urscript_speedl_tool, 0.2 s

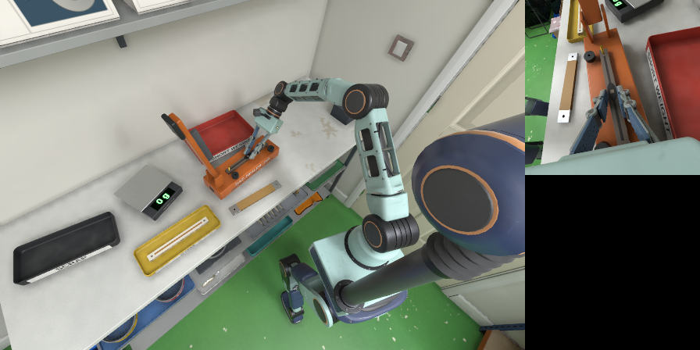R -1 788 657, -45 77 -46, -71 0 70, 21. Base. Camera 873, 5 82 57, 100 -6 0

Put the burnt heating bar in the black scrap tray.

speedl(in_tool([0.037, -0.002, -0.041, 0.00, 0.00, 0.00]), a=5)
rq_move(230)
set_base([0.000, 0.000, 0.00])
